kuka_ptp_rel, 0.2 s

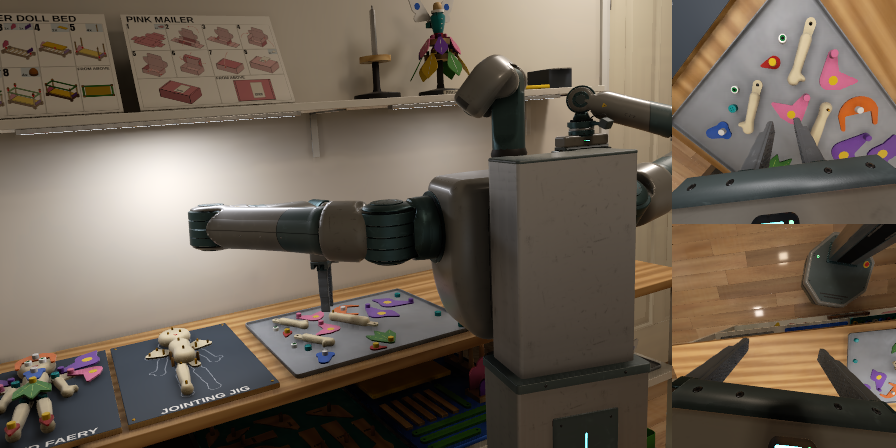R joints 127 72 -95 121 -64 110 -127, 419 -405 1111, 0 0 -100, 0 100 0, 128. L joints 91 55 -95 116 89 -86 -50, 537 295 866, 0 0 -100, 93 -36 0, 36. Torso joints 633. Base. Camera -920 519 1356, 97 -18 -18, -19 -98 -8

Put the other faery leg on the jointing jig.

R: PTP_REL {A1 0.17, A2 -0.10, A3 0.10, A4 -0.12, A5 0.19, A6 0.18, A7 0.06}
L: PTP_REL {A1 -0.15, A2 -5.97, A3 -0.45, A4 -3.74, A5 -0.01, A6 1.06, A7 -10.63}
SET_torso({t1 -1.8})
